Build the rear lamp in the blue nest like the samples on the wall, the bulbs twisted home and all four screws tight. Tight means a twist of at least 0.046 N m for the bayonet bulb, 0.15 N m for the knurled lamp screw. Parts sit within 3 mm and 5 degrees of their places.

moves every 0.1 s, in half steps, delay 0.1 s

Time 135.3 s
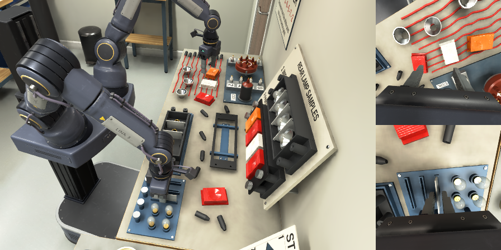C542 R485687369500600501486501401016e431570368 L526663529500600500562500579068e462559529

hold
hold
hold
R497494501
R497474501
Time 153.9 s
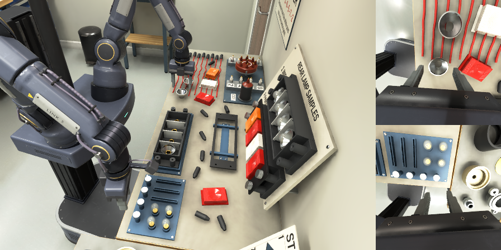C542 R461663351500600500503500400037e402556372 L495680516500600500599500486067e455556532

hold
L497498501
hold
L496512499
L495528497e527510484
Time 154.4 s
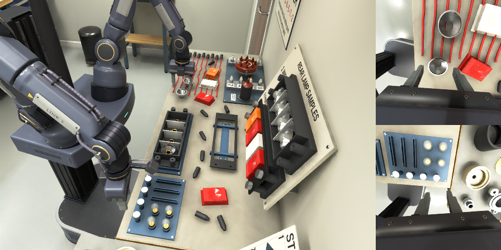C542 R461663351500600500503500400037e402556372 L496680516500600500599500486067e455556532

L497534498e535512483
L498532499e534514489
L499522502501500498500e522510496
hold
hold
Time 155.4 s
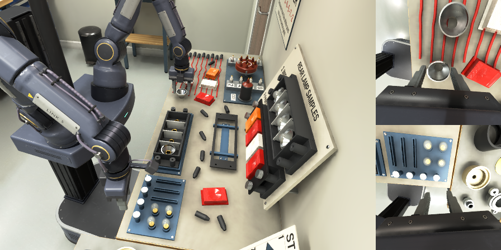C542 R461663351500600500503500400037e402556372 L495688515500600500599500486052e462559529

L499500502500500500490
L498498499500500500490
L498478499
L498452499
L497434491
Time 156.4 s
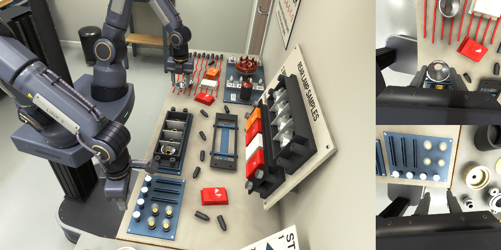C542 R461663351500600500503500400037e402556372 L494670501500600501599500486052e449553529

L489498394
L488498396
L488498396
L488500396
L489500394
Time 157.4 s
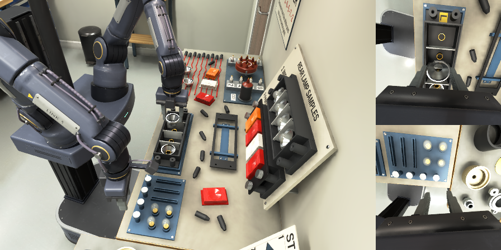C542 R461663351500600500503500400037e402556372 L488669442500600501599500486052e464558497

L496534449
L498544482
L499534502
hold
L499500502
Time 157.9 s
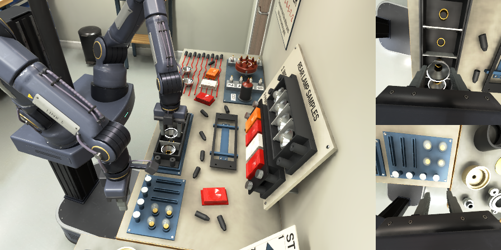C542 R461663351500600500503500400037e402556372 L487678433500600500599500486052e469564485

L499498502
hold
hold
hold
L499498504
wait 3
L499500502
L499502502
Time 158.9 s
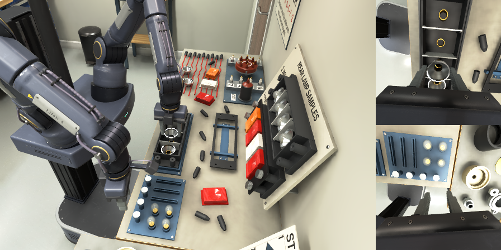C542 R460663351500600500503500400037e402556372 L487678433500600500599500486052e469564485

L500506500
L500510500
L499510502
L499510502
L499510502
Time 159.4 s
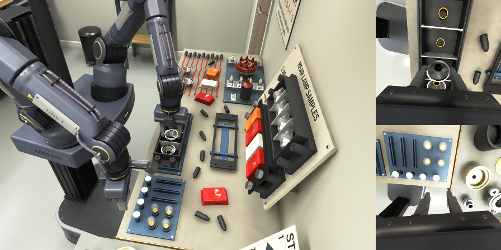C542 R460663351500600500503500400037e402556372 L487680433500600500599500486052e470565484

L499510502
L498510503
L498510503
L499510502
L499510502
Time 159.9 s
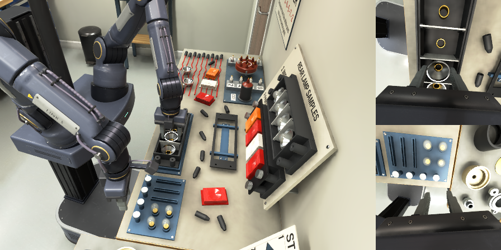C542 R460663351500600500503500400037e402556372 L487683433500600500599500486052e471566482

L501508503
hold
L499500502
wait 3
L499500502498500499510
L499500502498500499506
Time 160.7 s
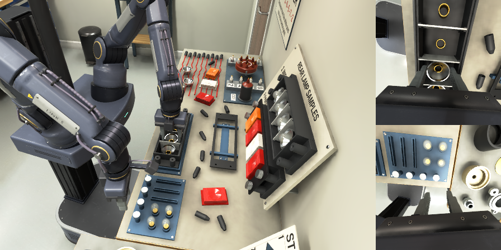C542 R460663351500600500503500400037e402556372 L487685433500600500599500486052e471567481

L499500502500500500500
hold
L499498502
L499480502
L498454503500500500510
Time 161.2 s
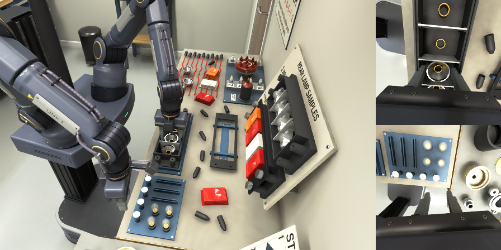C542 R461663351500600500503500400037e402556372 L487685433500600500599500486058e471567481

L501442527500496500500
L507446558500492500500
L510466586500488500500
L513486603500486500500
L515496608500486500500
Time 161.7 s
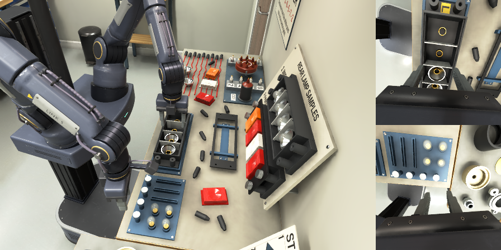C542 R460663351500600500503500400037e402556372 L489673447500600500600500493068e465558499

L515498611500486500500
L513500610500486500500
L513500607500486500500
L515500611502486501500
L515498608500486500500
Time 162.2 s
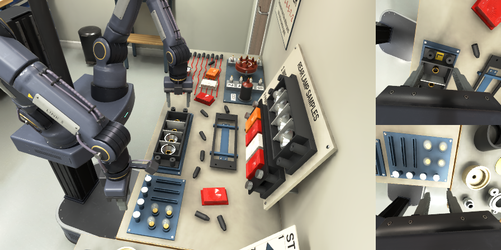C542 R460663351500600500503500400037e402556372 L494673477500600500600500506068e459555517

L515498608500486500500
L515500608500486500500
L513500607502486501500
L513498607503486499500
L513498607501486498500
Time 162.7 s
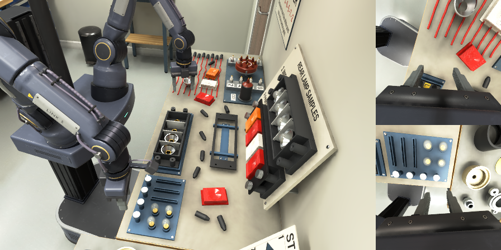C542 R461663351500600500503500400037e402556372 L498673504500600499598501518068e453554528

L516500606500486500500
L514504605500486500500
L514510605501486498500
L510522579503488499500
L507534548502488501500
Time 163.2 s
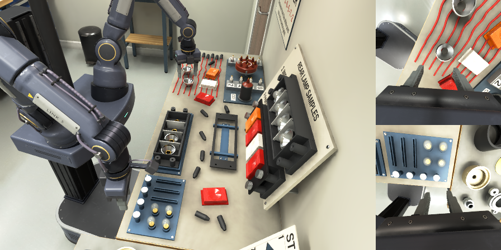C542 R461663351500600500503500400037e402556372 L502674533500600499595500531068e451556535

L503528524500492500500
L499512509501496498500
hold
hold
hold
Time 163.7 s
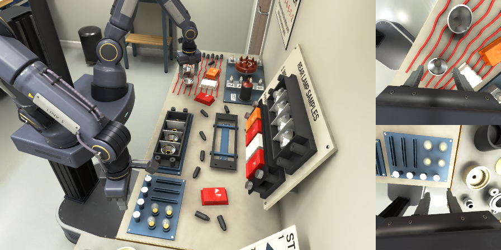C542 R461663351500600500503500400037e402556372 L503680540500600500593500537068e456558536

hold
L498498499
L498498496
hold
hold
L498516499
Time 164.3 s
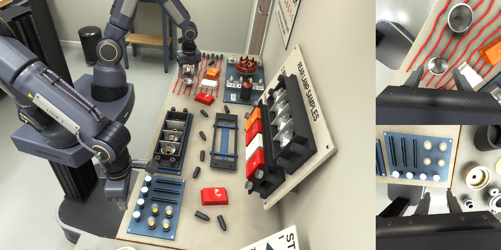C542 R461663351500600500503500400037e402556372 L503680540500600500593500537068e456558536

L498532499
L498538499
L498534499
L497520501
hold
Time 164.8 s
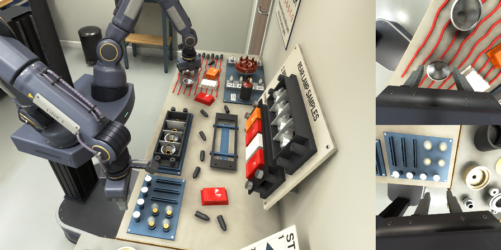C542 R461663351500600500503500400037e402556372 L503688539500600500593500537068e463562536

hold
L498498499500500500460
L500498500499500502460
L500498500500500500460
hold
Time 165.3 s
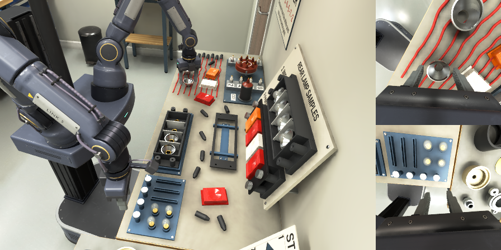C542 R461663351500600500503500400037e402556372 L503688539499600500593501537068e463562536

L497498501500500500460
L497498501500500500460
L500496500498500499490
L500474500498500499490
L498450499500500500490
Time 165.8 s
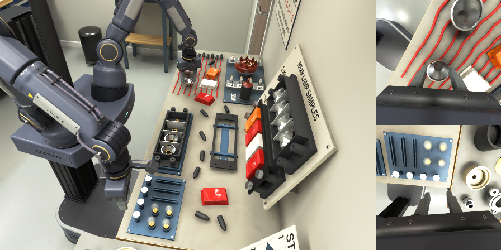C542 R461663351500600500503500400037e402556372 L503687539500600499593500537051e462562536

L494432487500502500500
L493430471500504500500
L490442443500510500500
L486460416500516500500
L483480402500518500500
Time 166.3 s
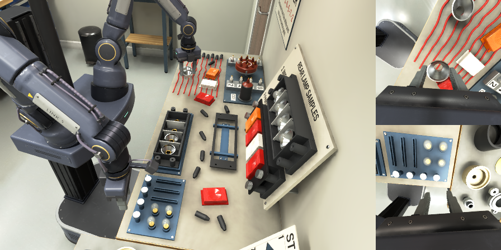C542 R460663351500600500503500400037e402556372 L502671530500600500595500532051e449555534

L484492398500516500500
L483498395499516502500
L483498395499518502500
L482498397500518500500
L484500398498516499500e524500461
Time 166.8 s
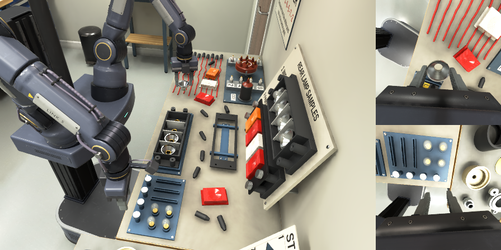C542 R461663351500600500503500400037e402556372 L497669501500600500599500516051e450553529

L484500398498516499500
L483498395500518500500
L484498398499518502500
L483498395497518501500
L484498398498516499500
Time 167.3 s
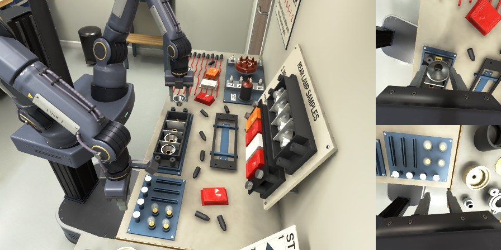C542 R461663351500600500503500400037e402556372 L493669473500600500600500500051e458554517

L483502400500516500500
L485512411500516500500
L487524426498512499500
L492536458497506501500
L498542489
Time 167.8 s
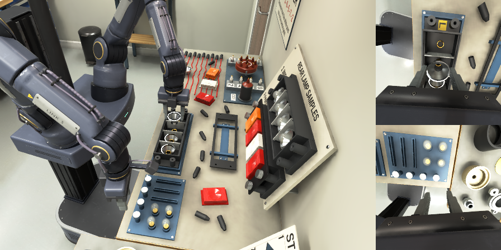C542 R461663351500600500503500400037e402556372 L489673448500600500599500486051e465558500

L499528502
L499508502
L499500502
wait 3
L499498504
hold
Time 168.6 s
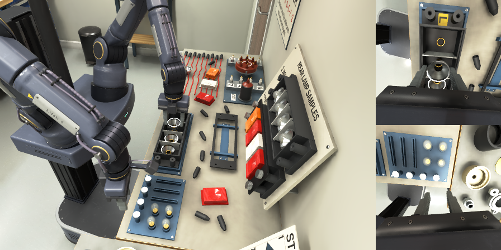C542 R460663351500600500503500400037e402556372 L489678448499600500599500486051e468561496

hold
L498500503
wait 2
L499500502501502498500
L500504500
L498508499
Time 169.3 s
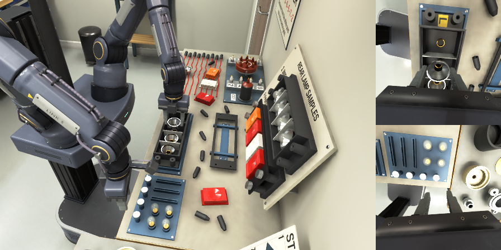C542 R461663351500600500503500400037e402556372 L489678448500600500599500485051e468561496

L498510499
L499510502
L499508502
L499510502
L499510502
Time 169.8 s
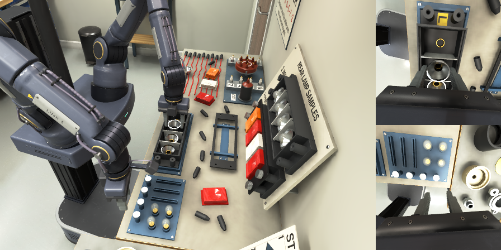C542 R461663351500600500503500400037e402556372 L490681448500600500599500485051e469562494

L499510502
L499510502
L499510502
L499510502
L499510502
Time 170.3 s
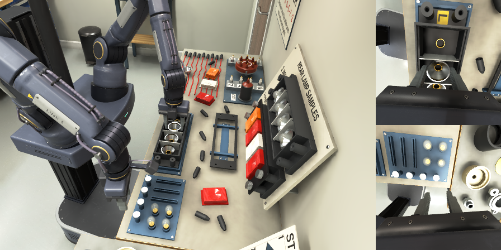C542 R460663351500600500503500400037e402556372 L490684448500600500599500485051e471563492

hold
hold
L499500502500500500510
L499500502500500500506
hold
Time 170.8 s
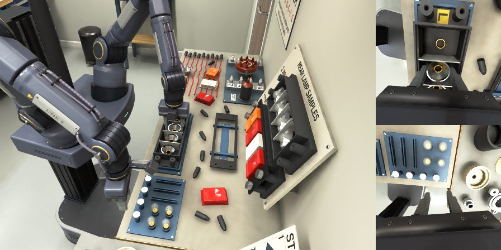C542 R460663351500600500503500400037e402556372 L490685448500600500599500485052e472564491

hold
L499496502
L498474503
L498450506500500500510
L499444533500498500500
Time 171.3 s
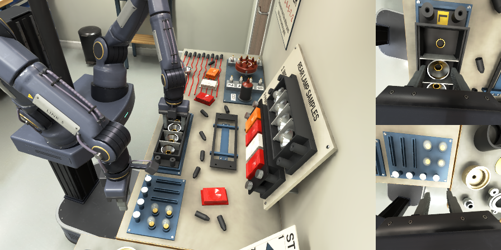C542 R461663351500600500503500400037e402556372 L490682448500600500599500485057e471563493

L504450565
L507468594500496500500
L510490605500496500500
L511498610500496500500
L510498612500496500500
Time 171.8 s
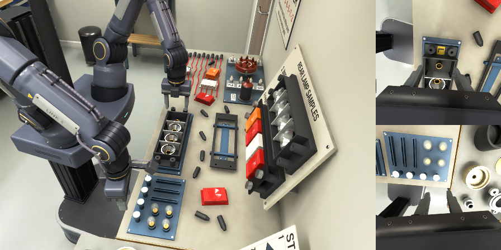C542 R460663351500600500503500400037e402556372 L492673469500600500599500488067e463556511

L508498614501496498500
L509500609501496498500
L509500609500494500500
L509498609
L510498612502496501500
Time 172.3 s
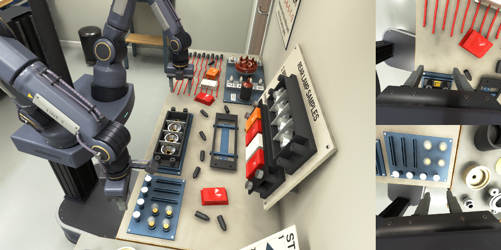C542 R461663351500600500503500400037e402556372 L495673500500600500600500492067e453554527

L510498612503496499500
L511498610501496498500
L509498609500496500500
L509500609500496500500
L510500612500496500500
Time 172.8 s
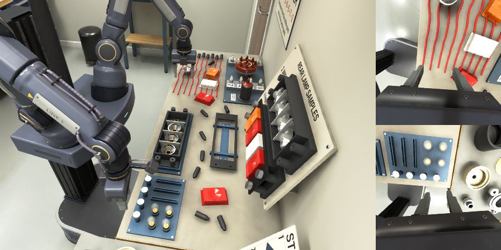C542 R461663351500600500503500400037e402556372 L498673530500600500600500496067e447554535

L508498611502496501500
L509498609503496499500
L509504609501496498500
L509512602500496500500
L506524578500496500500
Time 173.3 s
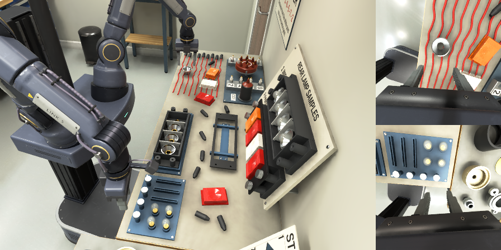C542 R461663351500600500503500400037e402556372 L501674561500600500600500500067e450557540

L503536545501496498500
L501526520
hold
hold
hold
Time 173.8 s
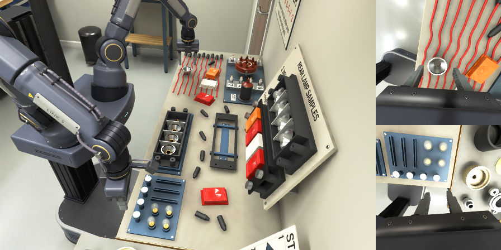C542 R461663351500600500503500400037e402556372 L502679570501600500600499502067e455562545

hold
hold
hold
L498498496
hold
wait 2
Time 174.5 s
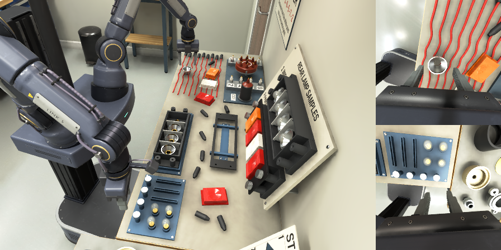C542 R461663351500600500503500400037e402556372 L502679569501600500600499503067e455562544

L497516501
L496534499499500502500
L496540499
L497534501
L497518501
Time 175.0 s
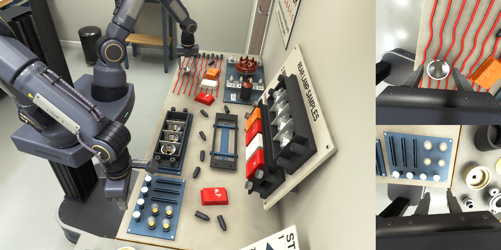C542 R461663351500600500503500400037e402556372 L501687569500600500600500503067e460566547

hold
hold
L498498499500500500460
L498500499500500500460
L498500499500500500460
hold
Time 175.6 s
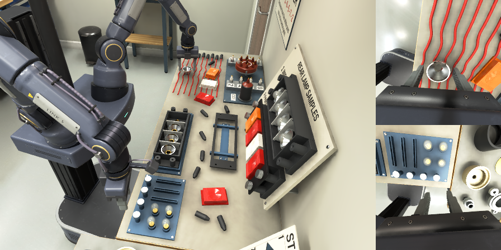C542 R461663351500600500503500400037e402556372 L501688569500600500600500503059e460566547

L497498501500500500460
L497498501500500500490
L499494502500500500490
L500472500501500498490
L499448497
L496432485
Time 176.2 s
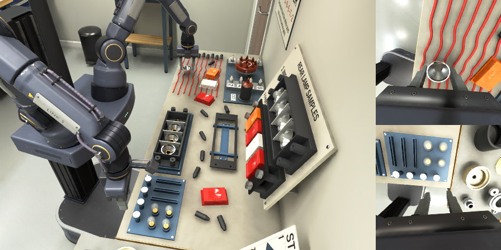C542 R461663351500600500503500400037e402556372 L501686569500600500600500503051e459565546

L495426468
L492444440499504502500
L491464412499506502500
L489480397
L489492394500504500500
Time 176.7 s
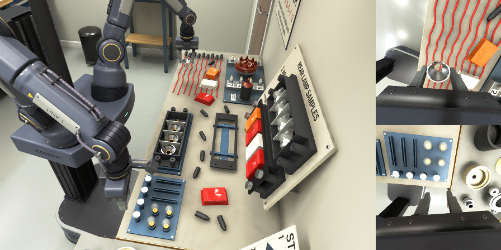C542 R461663351500600500503500400037e402556372 L500670556500600500600500500051e447556539

L489498397500506500500
L489498394
L490500392497504501500
L488500391497506501500
L488500391500506500500
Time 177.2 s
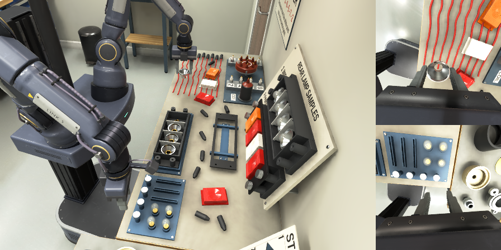C542 R461663351500600500503500400037e402556372 L497669527500600500600500496051e444553535

L489498394500504500500
L490498395498504499500
L489500397497504501500
L489500394499506502500
L490498392500506500500
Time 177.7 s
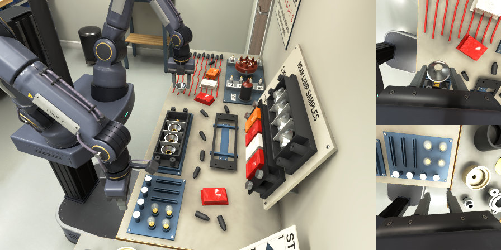C542 R461663351500600500503500400037e402556372 L494669495499600500600501491051e453554526

L490498392498504499500
L489502397498504499500
L490512407e535510437
L492522422500504500500
L494536455
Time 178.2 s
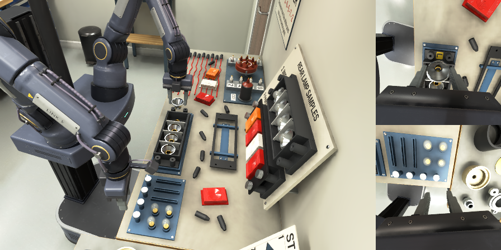C542 R461663351500600500503500400037e402556372 L492671467500600501599500487051e463557511

L497544486
L499528502
L498510503
L498500503
hold
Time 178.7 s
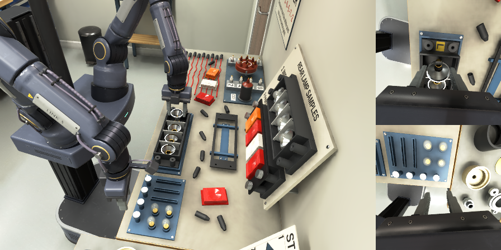C542 R461663351500600500503500400037e402556372 L492678463500600500599500486051e467559506

hold
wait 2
L499498504
hold
hold
L499500502
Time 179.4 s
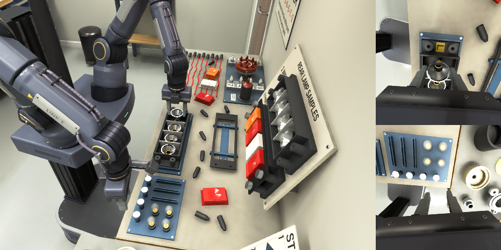C542 R460663351500600500503500400037e402556372 L492678463500600501599500486051e467559507

hold
L500502500
L500504500498500499500
L498508499
L497510501
L500510500
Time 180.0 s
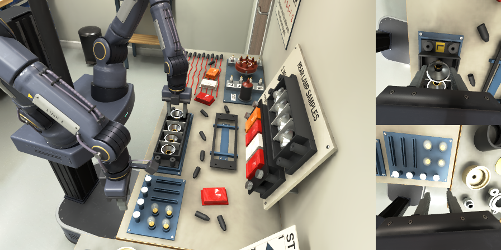C542 R460663351500600500503500400037e402556372 L492680463500600500599500486051e468560506

L500510500
L499510502
L499510502
L499510502
L499510502
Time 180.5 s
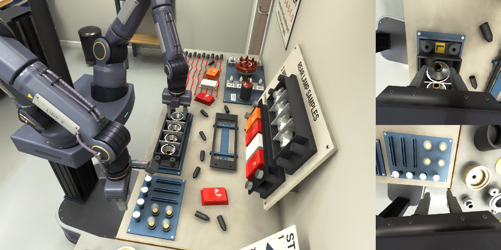C542 R460663351500600500503500400037e402556372 L492683463500600500599500486051e470561504

L499510502
L497510501
L497506501
L499502502
hold
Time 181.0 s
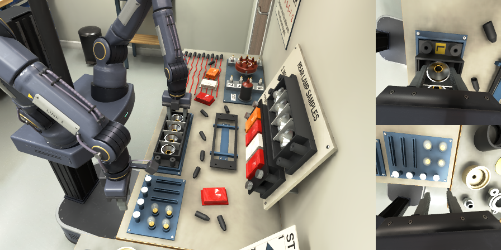C542 R461663351500600500503500400037e402556372 L492685463500600500599500486051e471562502

hold
hold
L499498502500500500510
L499498502500500500506
hold
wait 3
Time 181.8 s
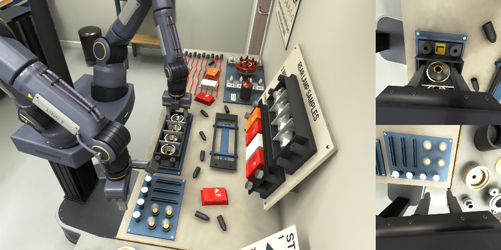C542 R461663351500600500503500400037e402556372 L492685463500600500599500486057e471562502

R510504507500498500500 L497488501
R531512516500492500500 L497464501
R555520525500486500500 L500444507
R574530533500484500500 L503428517
R569536529500484500500 L506430535500502500534
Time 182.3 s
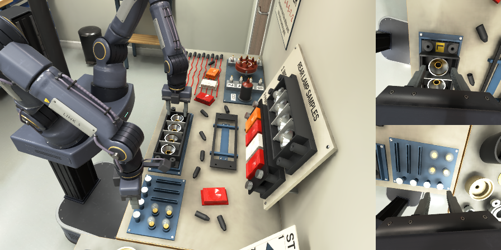C542 R469667355500600500511500401037e408558370 L492677464500600500599500486057e467559507

R549538523501484498500 L508434556
R523528513499488497500 L512450573499504502500
R507514504 L516460588500506500500
L518474596
L518484596500504500500
